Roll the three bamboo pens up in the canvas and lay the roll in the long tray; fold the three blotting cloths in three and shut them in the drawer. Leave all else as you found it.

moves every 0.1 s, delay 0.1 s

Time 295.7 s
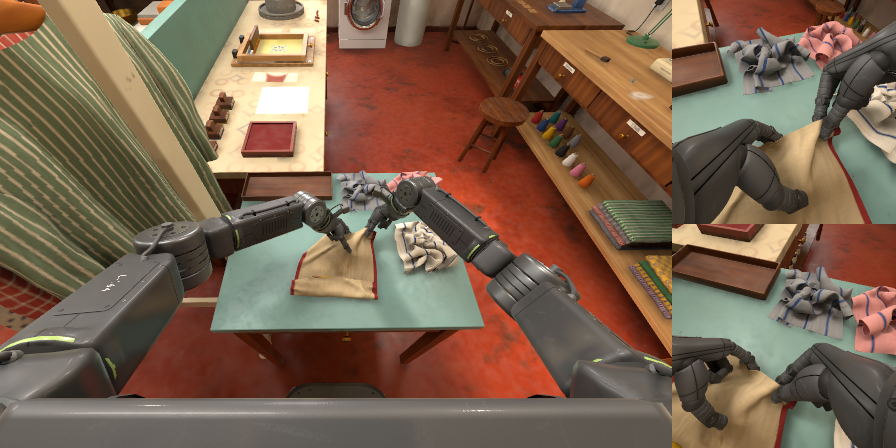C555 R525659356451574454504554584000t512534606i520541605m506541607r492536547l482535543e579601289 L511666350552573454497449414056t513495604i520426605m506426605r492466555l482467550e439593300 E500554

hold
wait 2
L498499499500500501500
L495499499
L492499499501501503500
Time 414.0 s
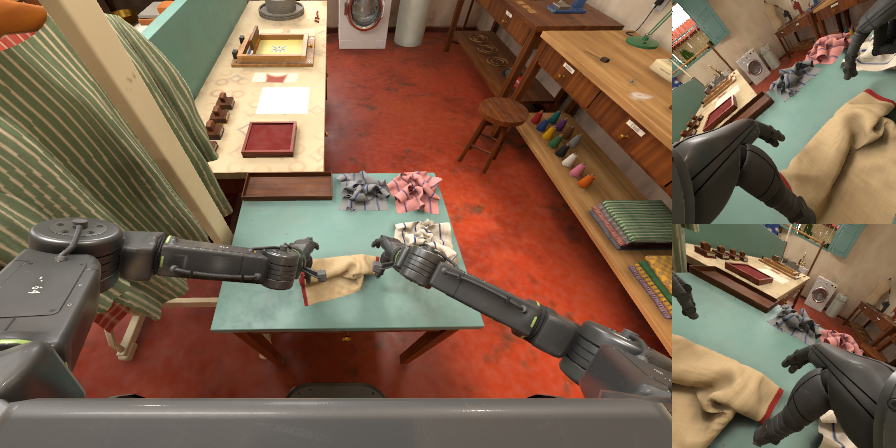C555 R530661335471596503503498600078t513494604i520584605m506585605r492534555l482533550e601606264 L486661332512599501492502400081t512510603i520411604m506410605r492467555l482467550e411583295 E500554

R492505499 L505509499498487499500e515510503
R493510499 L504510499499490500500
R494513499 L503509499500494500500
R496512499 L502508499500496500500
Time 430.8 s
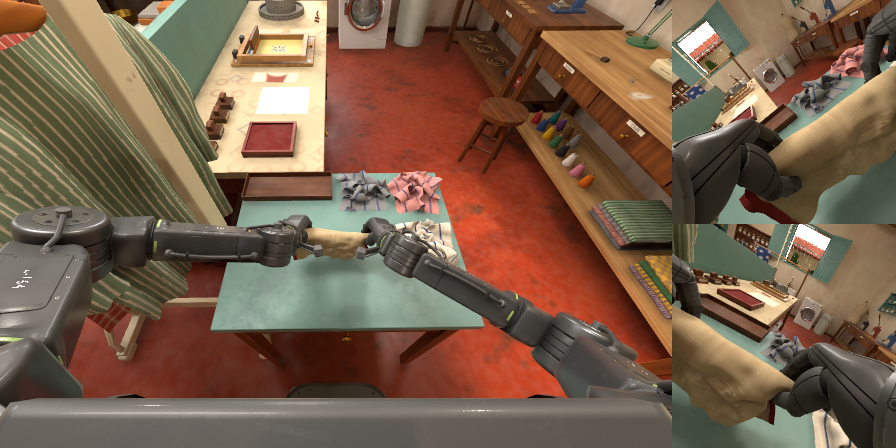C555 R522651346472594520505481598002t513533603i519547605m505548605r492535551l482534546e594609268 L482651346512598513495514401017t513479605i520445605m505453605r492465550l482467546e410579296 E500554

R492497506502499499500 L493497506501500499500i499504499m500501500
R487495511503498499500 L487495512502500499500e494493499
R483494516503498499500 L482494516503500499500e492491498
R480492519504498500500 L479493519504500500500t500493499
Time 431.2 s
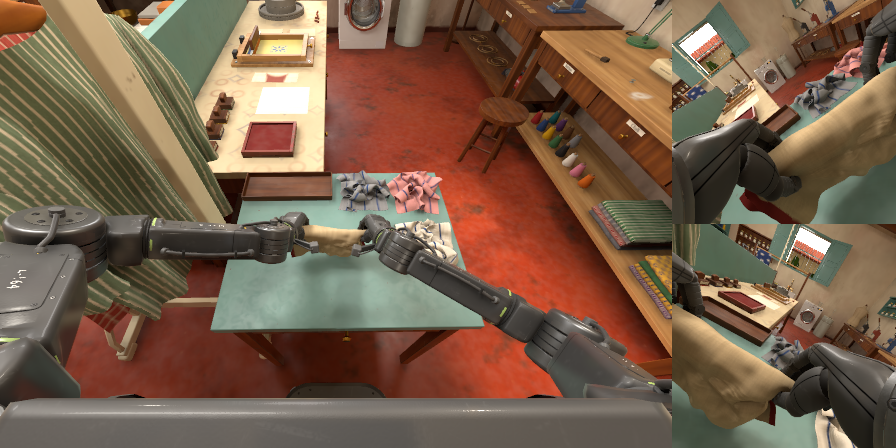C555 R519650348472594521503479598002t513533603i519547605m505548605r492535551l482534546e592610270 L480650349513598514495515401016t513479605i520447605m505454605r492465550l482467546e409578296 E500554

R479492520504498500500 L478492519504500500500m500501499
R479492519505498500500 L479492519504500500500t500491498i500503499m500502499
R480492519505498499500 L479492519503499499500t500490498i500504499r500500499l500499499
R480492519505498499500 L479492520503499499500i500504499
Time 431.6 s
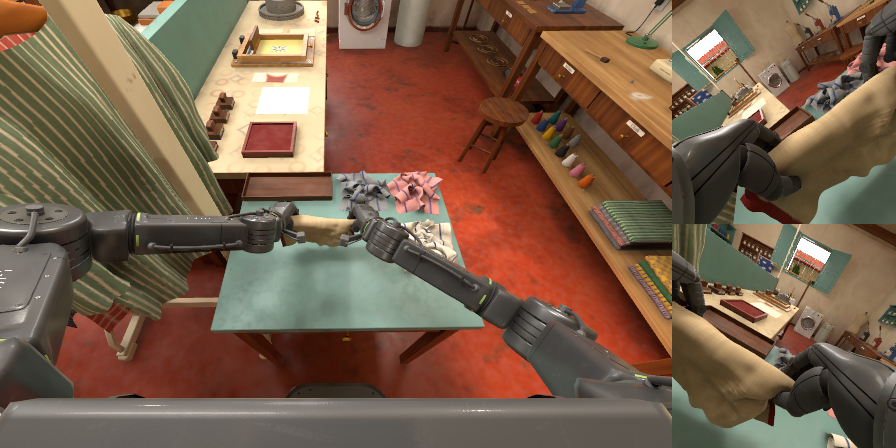C555 R512648356472593525501474597002t513534603i519547605m505548605r492535551l482534546e585611275 L472648355513597519495519402015t513478605i520447605m505454605r492465550l482467546e405575294 E500554

R480491520505498500500 L479492520504499499500t500489498i500504499m500503499r500499498l500499498
R480492520504498500500 L479492520504500500500
R480492520504498500500e480495518 L479492519504500500500r499500498
R482493517504498499500 L482493517503500500500i499504499l500499499
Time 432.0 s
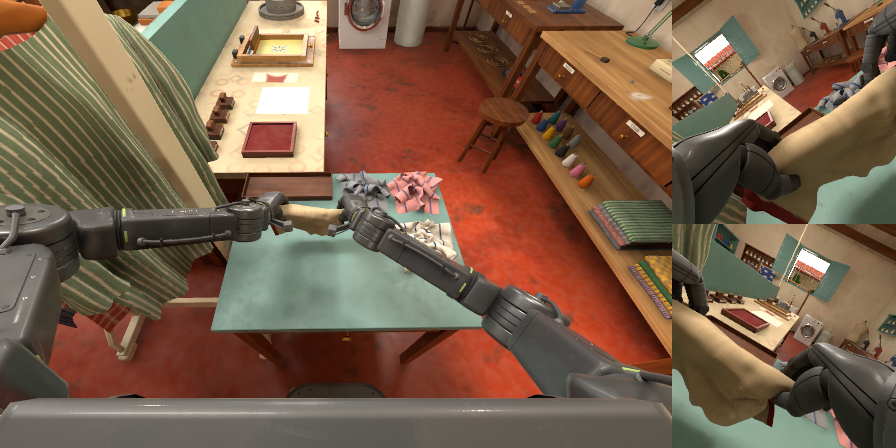C555 R506645362472592529499470595002t513534603i519547605m505548605r492535551l482534546e578610279 L466646362514597522496523403013t513477605i520448605m506454605r492464548l482465544e403574293 E500554

R486493513504498500500 L486494513503500499500r500500499e498494501
R491495508 L491496508e499495501
Le500497501
hold
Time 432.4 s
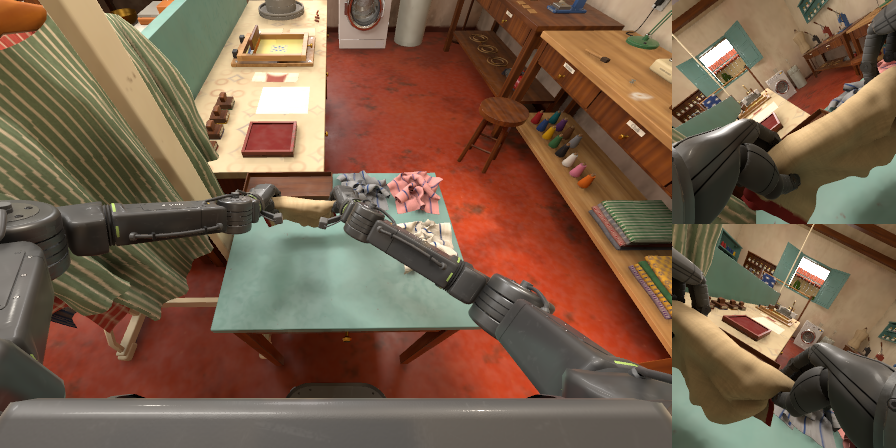C555 R500643368471590532496466594002t513534603i519547605m505548605r492535551l482534546e573609284 L460644367514596525496526404012t513476604i519448605m506455604r492463547l482464543e401571292 E500554

hold
Lm499503499
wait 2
Lt500490498
hold
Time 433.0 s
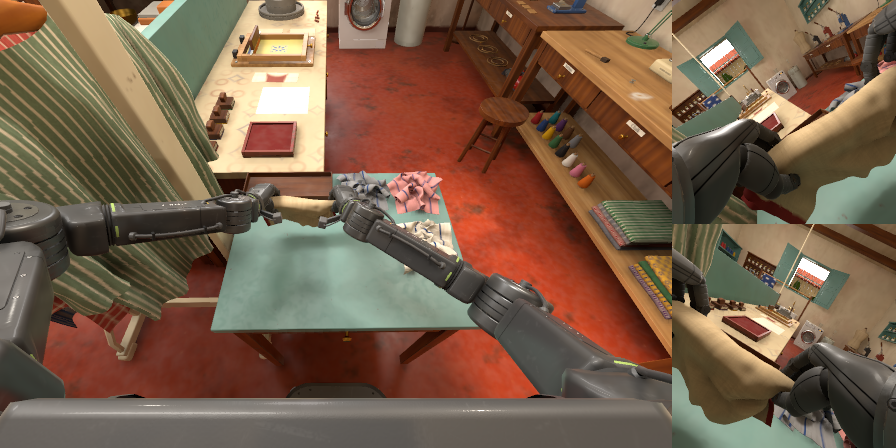C555 R500643368471590532496466594002t513534603i519547605m505548605r492535551l482534546e573609284 L460644368514596525496526404011t513476605i519449605m505456605r492463547l482464543e401571292 E500554

L500498499i500504499
Re500502502 Le500501501
Re500504503 Li500504499e499502501
Re501507504 Le499504501
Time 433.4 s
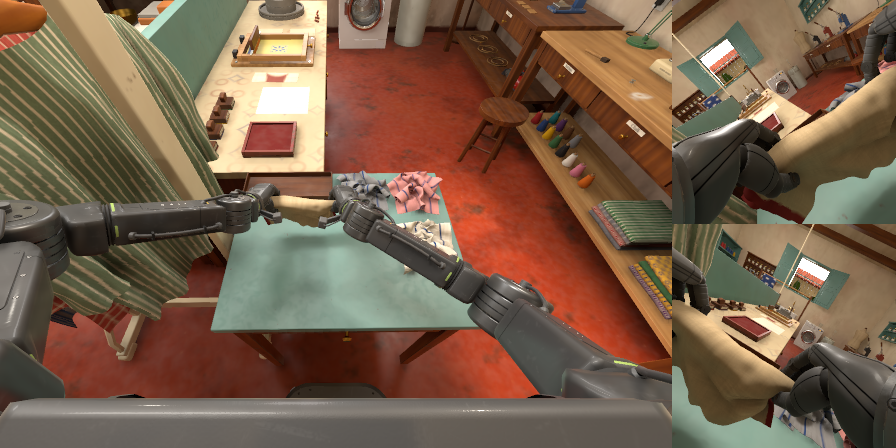C555 R500643368471590532496466594002t513534603i519547605m505548605r492535551l482534546e573609284 L460643368514596525496526404010t513475604i520449605m505455605r492463547l482464543e401571292 E500554

R501498499e502509505 L501498499e498505501
Re502512506 Le497507501
Re503514506 Le496508500
Re503516507 Le496509500
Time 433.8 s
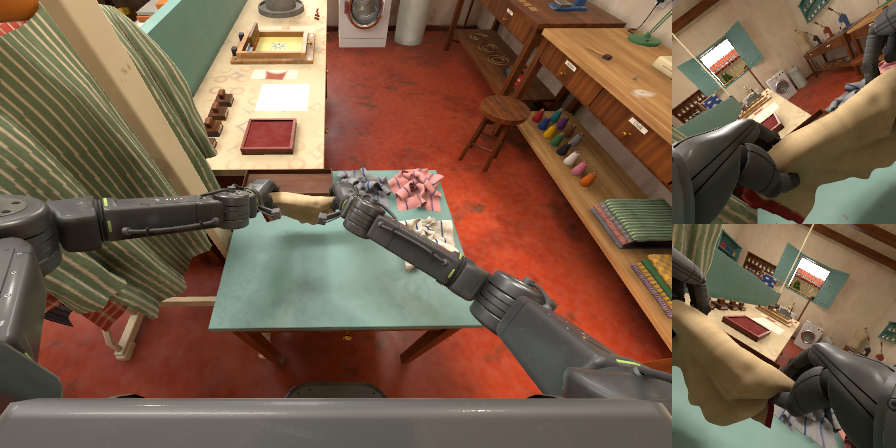C555 R500639368471590532497466594002t513533603i519547605m505548605r492535551l482534546e574608285 L460639368514596525496526404010t513475605i520449605m505455605r492463547l482464543e400568292 E500554

Re503517508 Le495510500
Re502518508 Le495511499
Re502517508 Le496511499
Re501517508 Le496511499
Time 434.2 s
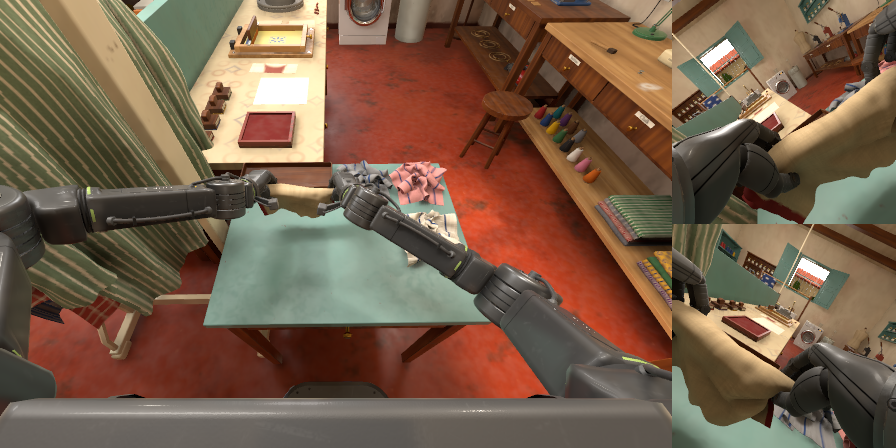C555 R500630368471590532497466594002t513533603i519547605m505548605r492535551l482534546e575605287 L460631368514596525496526404010t513475605i520449605m505456605r492463547l482464543e398564292 E500554

Re501517509 Le496511499
Re501517509 Le497512499
Re501517509 Le497512499
Re500515508 L501499499e498511499
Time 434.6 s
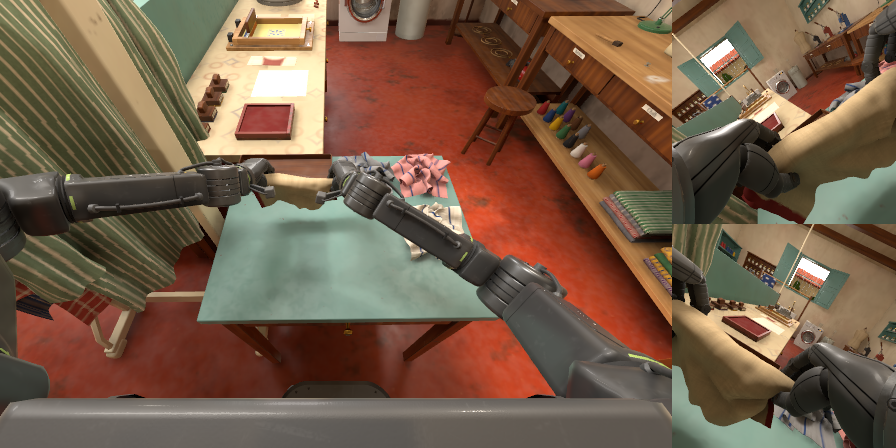C555 R500621368471590532497466594002t513533603i519547605m505548605r492535551l482534546e576602290 L460622368514596525496526404010t513475605i520449605m505456605r492463547l482464543e396558291 E500554

R500500499e500514507 Le498510499
Re499511506 Le499509499
Re499509505 Le499508500
R501500499e499507504 L500500499e500506500
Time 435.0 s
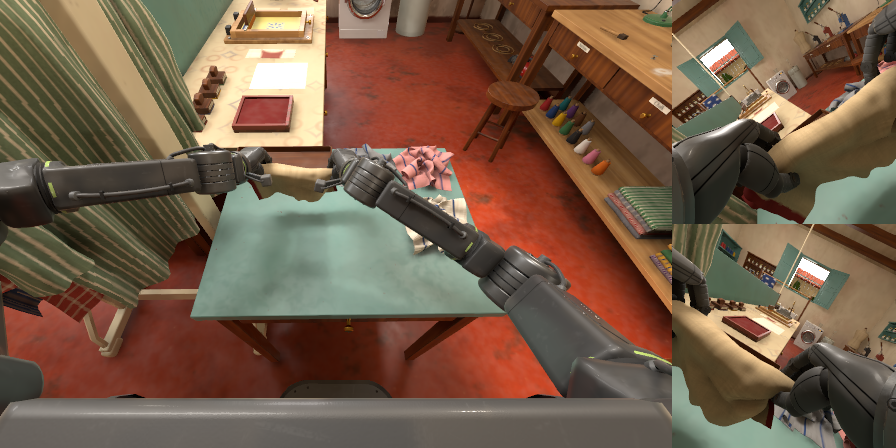C555 R500614368471590532496466594002t513534603i519547605m505548605r492535551l482534546e576600292 L460614368514596525496526404010t513475605i520449605m505456605r492463547l482464543e395554290 E500554

Re499505503 Li499504499e500504501
hold
hold
hold
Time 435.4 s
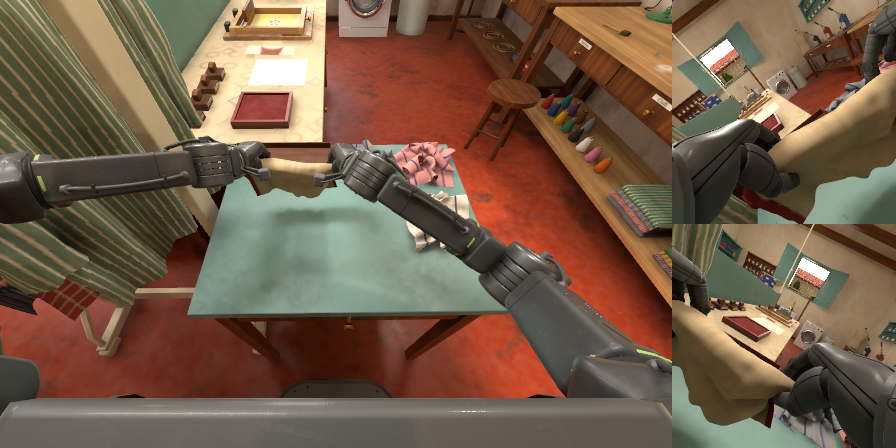C555 R500610368471590532496466594002t513533603i519547605m505548605r492535551l482534546e576599293 L460611368514596525496526404010t513475605i520449605m505456605r492463547l482464543e395553290 E500554

hold
B501500500
B502499500
B504499500
B505499500
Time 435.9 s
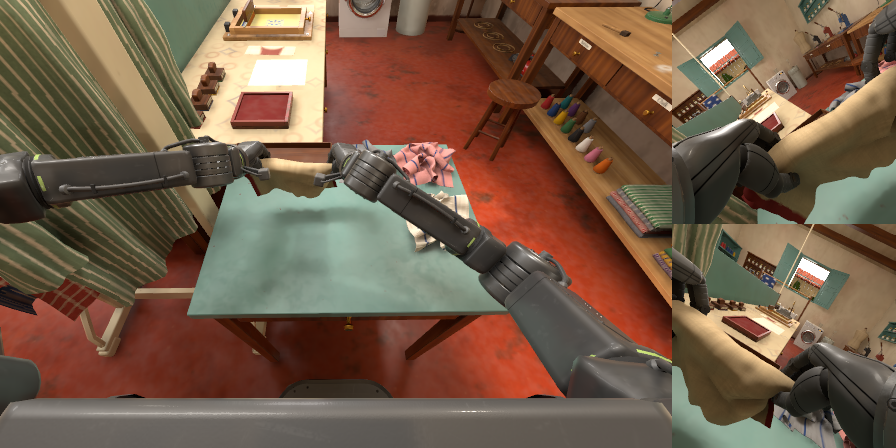C555 R500610368471590532496466594002t513533603i519547605m505548605r492535551l482534546e576599293 L460611368514596526496526404010t513475605i520449605m505456605r492463547l482464543e395553290 E500554

B507499500
B508498500
B509497500
B509497500
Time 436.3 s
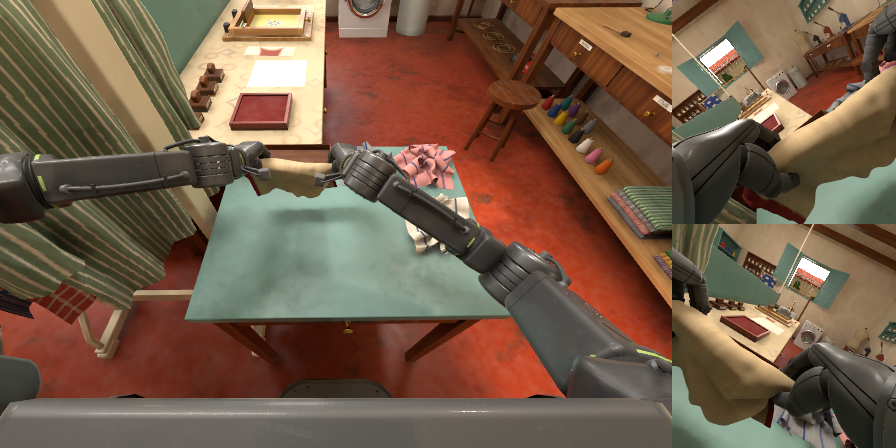C555 R500611368471590532496466594002t513533603i519547605m505548605r492535551l482534546e576599293 L460611368514596525496526404010t513475605i520449605m505456605r492463547l482464543e395553290 E500554

B510497500
B510498500
B511497500
B510497500
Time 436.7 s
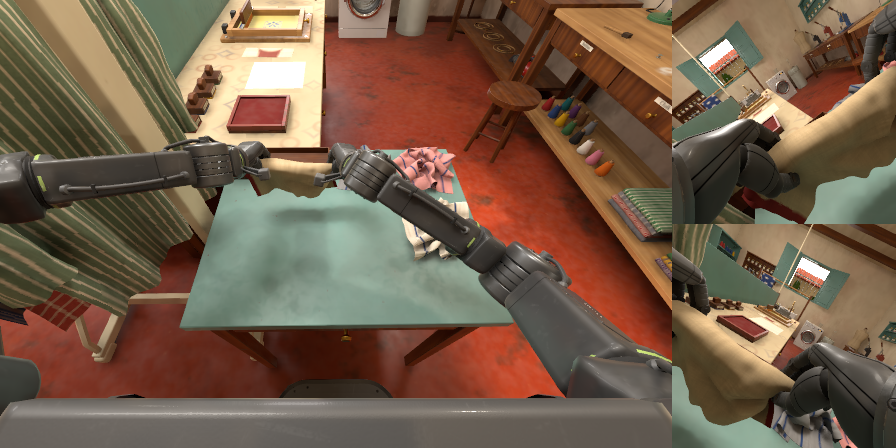C555 R500611368471590532496466594002t513533603i519547605m505548605r492535551l482534546e576599293 L460611368514596525496526404010t513475605i520449605m505456605r492463547l482464543e395553290 E500554

B510497500
B509498500
L501498498500500500500 B509498500
B507498500
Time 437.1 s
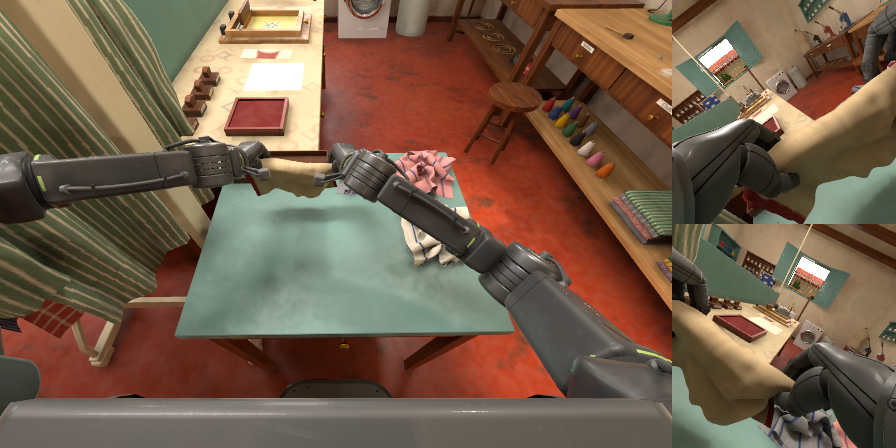C555 R500611368471590532496466594002t513533603i519547605m505548605r492535551l482534546e576599293 L460611368514596525496526404010t513475605i520449605m505456605r492463547l482464543e395553290 E500554

B506498500
B505499500
hold
B502500500
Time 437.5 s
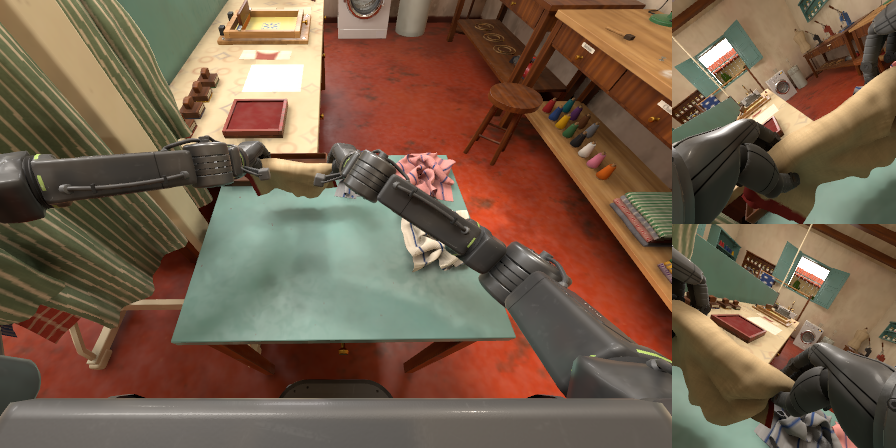C555 R500611368471590532496466594002t513534603i519547605m505548605r492535551l482534546e576599293 L460611368514596525496526404010t513475605i520449605m505456605r492463547l482464543e395552290 E500554

hold
B502499500
B503499500
B505499500
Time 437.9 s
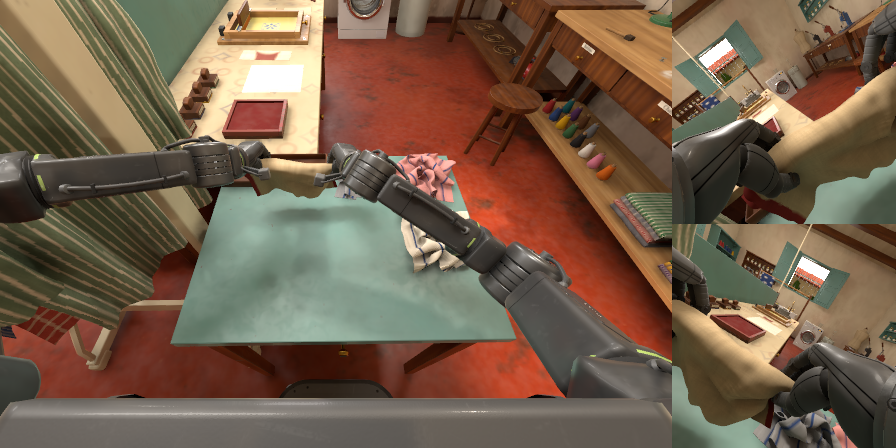C555 R500611368471590532496466594002t513534603i519547605m505548605r492535551l482534546e577599293 L460611368514596525496526404010t513475605i520449605m505456605r492463547l482464543e395552290 E500554

B506498500
B508498500
B509498500
B510498500
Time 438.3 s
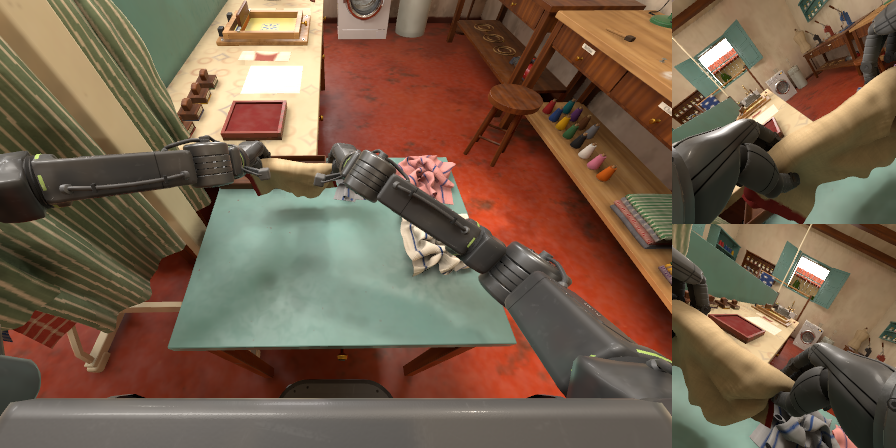C555 R500611368471590532496466594002t513534603i519547605m505548605r492535551l482534546e577599294 L460611368514596525496526404010t513475605i520449605m505456605r492463547l482464543e395552291 E500554

B510497500
B511497500
B510497500
B510497500
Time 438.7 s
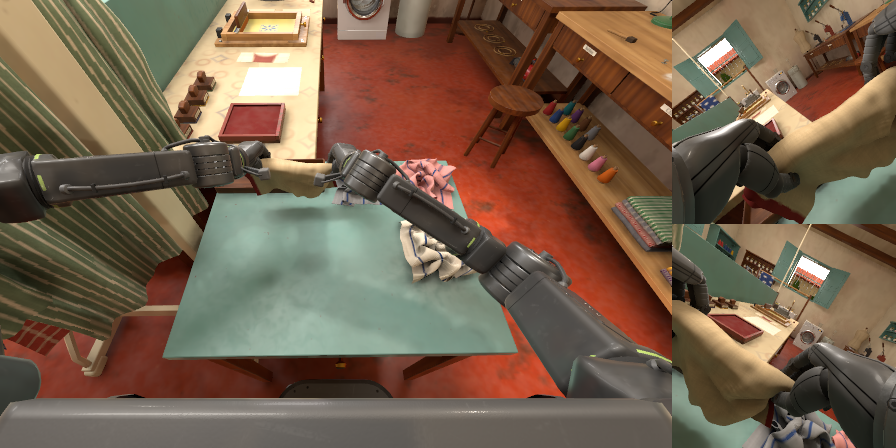C555 R500611368471590532496466594002t513534603i519547605m505548605r492535551l482534546e576599293 L460611368514596525496526404010t513475605i520449605m505456605r492463547l482464543e395552290 E500554

B509498500
B509498500
B507498500
B506498500
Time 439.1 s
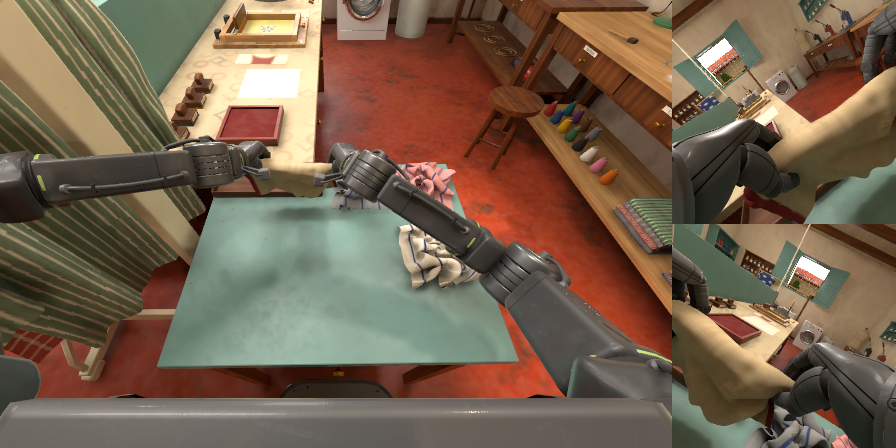C555 R500611368471590532496466594002t513534603i519547605m505548605r492535551l482534546e576599293 L460611368514596525496526404010t513475605i520449605m505456605r492463547l482464543e395552290 E500554

B504499500
B503499500
hold
hold
